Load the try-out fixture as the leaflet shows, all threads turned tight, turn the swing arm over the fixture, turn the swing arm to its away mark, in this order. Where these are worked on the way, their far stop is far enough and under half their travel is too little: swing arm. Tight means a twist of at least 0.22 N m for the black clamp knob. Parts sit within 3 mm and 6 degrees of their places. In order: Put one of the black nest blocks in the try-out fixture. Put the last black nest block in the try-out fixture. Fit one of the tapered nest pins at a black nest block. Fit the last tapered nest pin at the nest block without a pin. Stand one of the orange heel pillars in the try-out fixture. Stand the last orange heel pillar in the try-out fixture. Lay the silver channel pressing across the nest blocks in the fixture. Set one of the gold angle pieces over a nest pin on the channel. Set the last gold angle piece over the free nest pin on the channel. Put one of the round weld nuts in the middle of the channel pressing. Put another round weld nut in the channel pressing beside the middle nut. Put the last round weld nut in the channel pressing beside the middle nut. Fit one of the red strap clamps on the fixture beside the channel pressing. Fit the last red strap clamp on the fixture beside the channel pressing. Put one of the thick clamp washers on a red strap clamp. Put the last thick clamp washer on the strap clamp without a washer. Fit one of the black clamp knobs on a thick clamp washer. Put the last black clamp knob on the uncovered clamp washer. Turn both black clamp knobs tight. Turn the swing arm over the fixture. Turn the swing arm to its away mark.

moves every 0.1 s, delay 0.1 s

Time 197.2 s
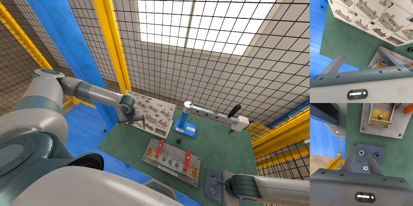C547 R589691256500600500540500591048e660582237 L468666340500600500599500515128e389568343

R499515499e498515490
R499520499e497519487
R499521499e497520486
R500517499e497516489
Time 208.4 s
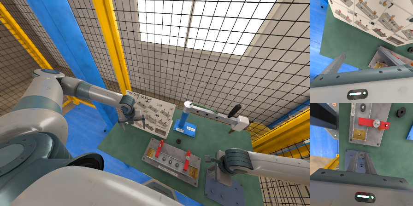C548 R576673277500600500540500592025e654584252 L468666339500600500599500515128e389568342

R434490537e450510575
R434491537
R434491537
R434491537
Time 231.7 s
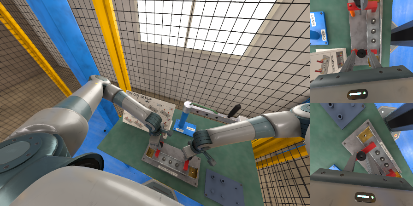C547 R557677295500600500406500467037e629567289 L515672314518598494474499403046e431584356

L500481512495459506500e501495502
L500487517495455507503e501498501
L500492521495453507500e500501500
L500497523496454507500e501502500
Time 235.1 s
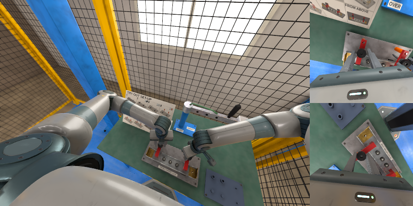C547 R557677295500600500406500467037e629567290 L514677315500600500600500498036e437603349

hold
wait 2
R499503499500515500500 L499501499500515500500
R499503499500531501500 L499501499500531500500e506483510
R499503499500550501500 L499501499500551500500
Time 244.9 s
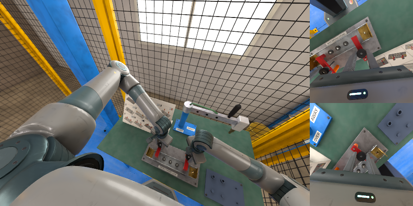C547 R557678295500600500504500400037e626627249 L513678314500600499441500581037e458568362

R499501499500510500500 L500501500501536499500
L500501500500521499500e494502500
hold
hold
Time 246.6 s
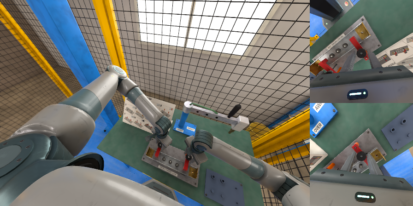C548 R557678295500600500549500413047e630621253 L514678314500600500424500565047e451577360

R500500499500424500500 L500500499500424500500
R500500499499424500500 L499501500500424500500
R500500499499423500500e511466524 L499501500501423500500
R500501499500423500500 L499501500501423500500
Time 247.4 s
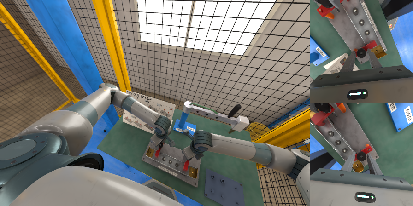C548 R557678295500600500582500558047e636601267 L514678315500600499443500418047e439598352

R500500499500424500500 L499501499501423500500e490527485
R500500499499424500500 L499501499501423500500
R500500499499423500500e498464524 L500501499501423500500
R500501499500423500500 L500501499500423500500
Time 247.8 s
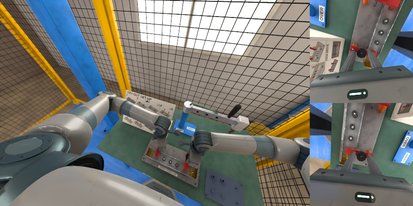C548 R557678295500600500512500599047e636591274 L514678315500600500523500403047e435607347

R500501499500423500500 L500501499500423500500
R500501499500423500500 L500501499500423500500
R499500499500429500500e492465522 L499501499500429500500e495526479
R500500499500438500500 L499501499500437500500
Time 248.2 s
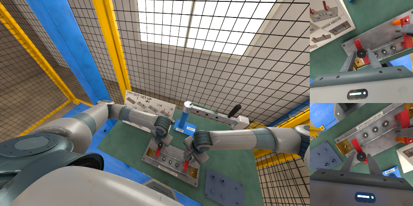C548 R557678295500600500435500576047e634581281 L514678315500600500587500451047e433617340

R500500499500452500500 L499501499501452500500
R500500499500466500500 L500501499500466500500
R500501499500479500500 L500501499501480500500
R500501499500488500460 L500501499500489500460
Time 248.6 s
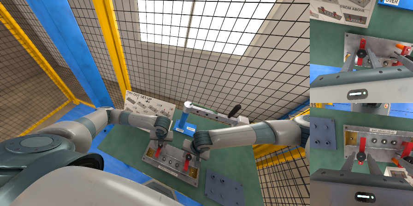C548 R557678295500600500408500540047e632575285 L514678315500600500600500494047e432622335

R500501499500495500460 L500500499500495500460
R500500499500498500460 L499500499500498500463
R500500499500499500490
R500500499500500500490
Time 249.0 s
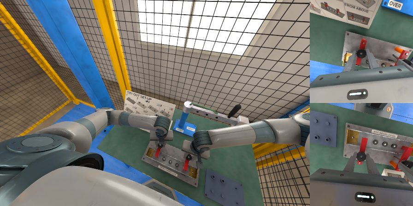C548 R557678295500600500406500535036e632574285 L514678315500600500600500498036e432623335

R500500499500510500490 L499500499500509500500
R500500499500524500500 L499500499500524500500
R500500499500543500500 L499500499500543500500
R500500499500559500500 L499500499500559500500e505472523
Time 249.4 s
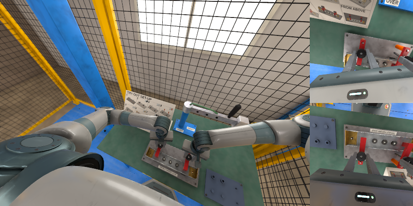C548 R557678295500600500416500554036e633577283 L514678314500600500598500479036e432620336

R500500499500569500500 L499501499500570500500
R500500499500574500500 L499501499500575500500
R500500499500576500500e507530479 L499501499500577500500
R500500499500577500500 L499501499500577500500
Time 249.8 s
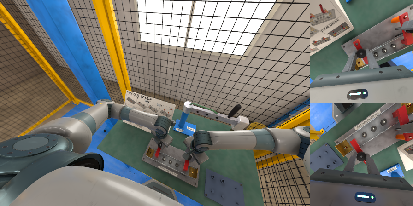C548 R557678295500600500477500597036e635587277 L514678314500600500555500417036e434611344

R500500499500577500500 L499501499500577500500e510465523
R500500499500577500500 L499501499500578500500
R500500498500578500500 L499501499500578500500
R500500498500578500500e499529479 L499501500500578500500
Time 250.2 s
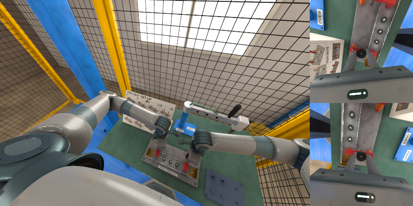C548 R557678295500600500557500582036e636597270 L514678314500600500474500403036e438601350

R500500498500578500500 L499501500500577500500
R500500498500577500500 L499501500500577500500
R500500498500577500500 L499501500501577500500
R499500498500577500500e493529480 L499501500501577500500e518464515
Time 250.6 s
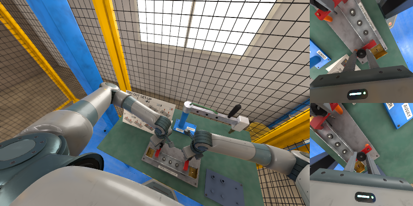C548 R557678295500600500599500512036e635607263 L514678314500600499411500455036e442592355

R499500498500577500500 L499501500501577500500
R499500498500577500500 L499501500500577500500
R499500498500577500500e488530479 L499501500500577500500
R499500498500577500500 L500501500500577500500
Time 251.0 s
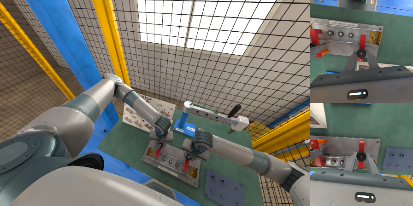C548 R557678295500600500575500434036e632617256 L514678314500600500407500536036e448581359

R499500498500572500500 L500501500500572500500
R499500498500563500500e486524483 L500501500500563499500
R499500498500549500500 L500500500500549499500
R499500498500534500500 L500500500500534500500
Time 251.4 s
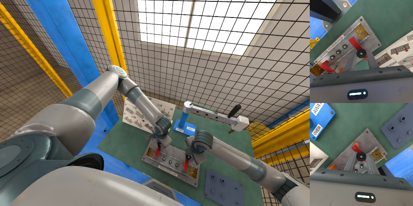C548 R557678295500600500513500401036e627626249 L514678314500600500453500588036e455572361

R499500498500520500500 L500500500500521500500
hold
R499500498500504500500
hold
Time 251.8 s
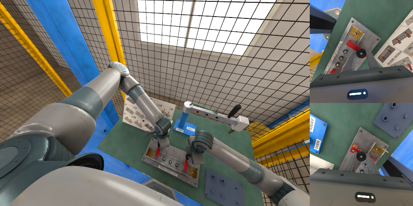C548 R557678295500600500495500400036e626628248 L514678314500600500470500596036e457570361

hold
hold
R499500498500499500511 L500500500500500500511
hold
hold
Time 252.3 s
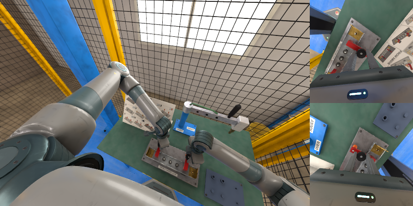C548 R557678295500600500495500400047e626628248 L514678315500600500471500596047e457570361

hold
R499501500500496500500 L500501499500496499500
R499501500500483500500 L500501499500483499500
R499501500500467500500 L499501498500466500500
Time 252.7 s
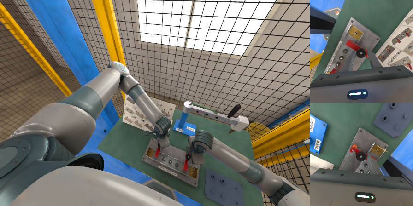C548 R557678295500600500500500400047e626627248 L514678315500600500466500594047e456570361

R499501499500449500500e514476519 L499501499500449500500
R499500499500436500500 L500501499500436500500
R500500499500428500500 L499501499501428500500
R500500499500425500500 L499501499501425500500
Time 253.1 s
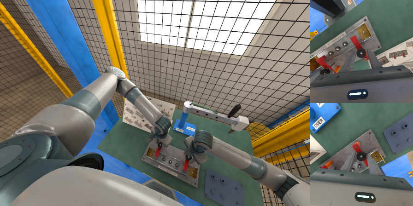C548 R557678295500600500558500418047e630620254 L514678315500600499418500557047e450578360

R500501499500424500500e514465524 L499501499501423500500
R500501499499423500500 L499501499500423500500
R500501499499423500500 L499501499500423500500e482528489
R500500499499423500500 L500501499500423500500
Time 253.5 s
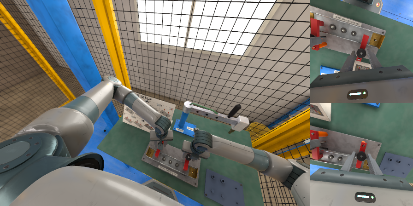C548 R557678295500600500599500488047e634610261 L514678315500600500403500478047e443589356

R500500499500423500500 L500501499500423500500
R500500499500423500500e505466523 L500501499500423500500
R500500499500423500500 L499501499501423500500
R500500499500423500500 L499501499501423500500
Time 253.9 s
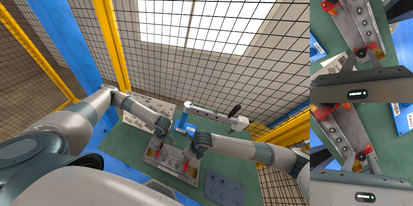C548 R557678295500600500575500566047e636600268 L514678314500600499452500413047e439599352

R500500499500423500500 L499501499501423500500e489528484
R500501499500423500500 L499501500500423500500
R500501499500423500500e497463524 L500500499500423500500
R500501499500424500500 L500501499500423500500
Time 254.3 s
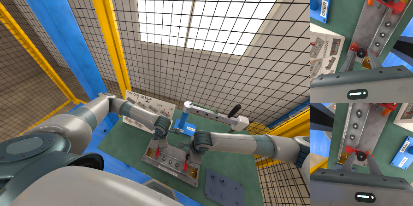C548 R557678295500600500501500600047e636590275 L514678315500600500533500406047e435608346

R500500499500424500500 L500501499500423500500
R500500499500425500500 L499501499500425500500
R500500499500433500500 L499501499500433500500e496525480
R500500499500444500500 L499501499501444500500
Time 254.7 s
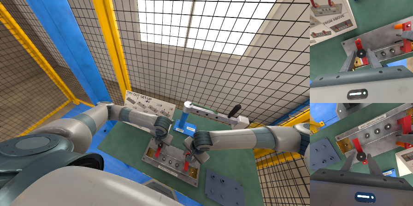C548 R557678295500600500428500570047e634579282 L514678314500600499591500459047e433618339

R500500499500459500500 L500501499501459500500
R500501499500473500500 L500501499501473500500
R500501499500484500500 L500501499500485500500
R500501498500492500460 L500500499500492500460
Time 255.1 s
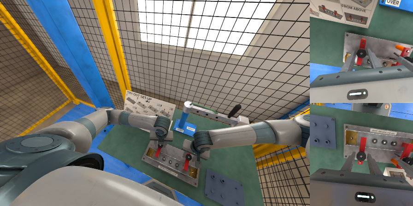C548 R557678295500600500408500538047e632574285 L514678315500600500600500495047e432622335

R500500499500496500460 L500500499500496500460
R500500499500499500463 L500500499500499500461
hold
R500500499500504500500 L499501499500504500500
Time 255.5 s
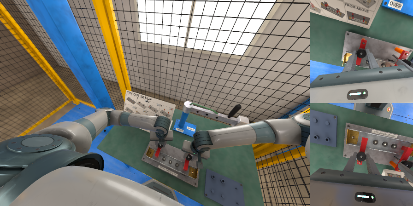C548 R557678295500600500406500535037e632574285 L514678314500600500600500498036e432623335

R500500499500517500500 L499501499500516500500
R500500499500533500500 L499501499500533500500
R500500499500551500500 L499501499500551500500e504476520
R500500499500564500500 L499501499500565500500
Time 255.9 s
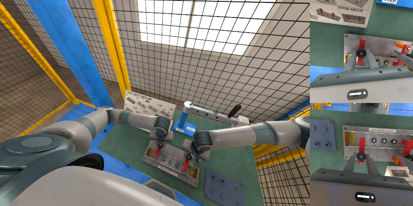C548 R557678295500600500420500560037e634578282 L514678314500600500596500471036e433619337

R500500499500572500500e507528481 L499501499500573500500
R500500499500576500500 L499501499500576500500
R500500499500577500500 L499501499500577500500
R500500499500577500500 L499501499500577500500e510466523
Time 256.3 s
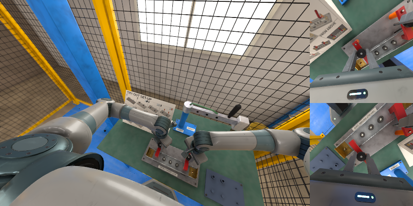C548 R557678295500600500487500599037e636588276 L514678314500600500546500411036e435610345

R500500499500577500500 L499501499500577500500
R500500498500577500500e501529479 L499501499500577500500
R500500498500577500500 L499501499500577500500
R500500498500577500500 L499501500500577500500
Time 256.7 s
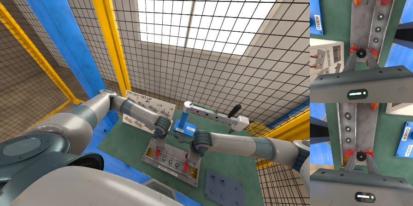C548 R557679295500600500565500576037e636598269 L514678314500600500464500407036e438600351

R500500498500577500500e498529479 L499501500500577500500
R500500498500578500500 L499501500500577500500
R500500498500578500500 L499501500500577500500e518465515
R499500498500577500500 L499501500500577500500
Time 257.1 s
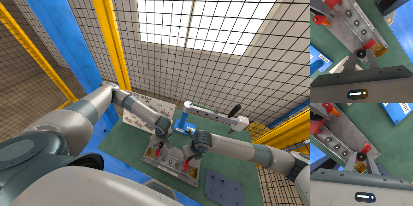C548 R557679295500600500600500502037e634608262 L514678314500600500407500464036e443591356

R499500498500577500500e492529479 L499501500501577500500
R499500498500577500500 L499501500501577500500
R499500498500577500500 L499501500501577500500
R499500498500575500500e486529479 L500501500500576500500
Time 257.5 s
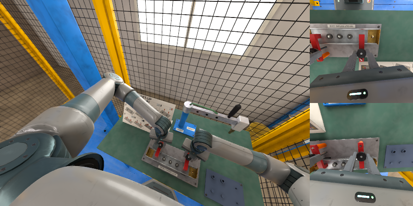C548 R557679295500600500568500427037e631618255 L514678314500600500411500546036e449580359

R499500498500568500500 L500501500500568500500
R499500498500557500500 L500501500500557500500
R499500498500541500500 L500501500500541500500
R499500498500527500500 L500501500500527500500
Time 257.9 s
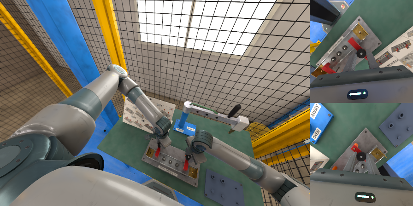C548 R557679295500600500508500400037e627626249 L514678314500600500458500591036e456572361

L500501500500515500500
R499500499500507500500
hold
hold
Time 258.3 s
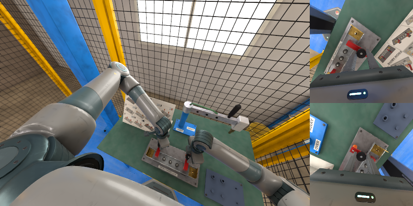C548 R557679295500600500495500400037e625628248 L514678315500600500471500596036e457570361

hold
R499500498500499500510 L500501500500499499511
hold
L500500499
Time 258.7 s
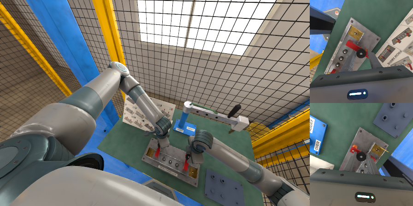C548 R557679295500600500495500400047e625628248 L513679315500600500470500596047e457570361

R499501499 L500500498500500500500
hold
R499501499500490500500 L500500499500491500500
R499501499500476500500e509487511 L500501499500476500500
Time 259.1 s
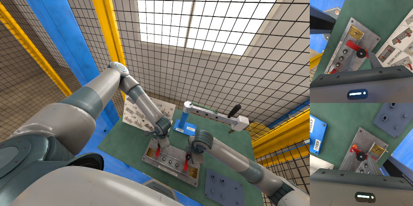C548 R557679295500600500497500400047e626628248 L514678315500600500469500595047e457570361

R499501499501457500500 L500501499500457500500
R499500500501442500500 L499501499500441500500
R499500500500431500500 L499501499500431500500
R500500499500426500500e516465525 L499501499500426500500
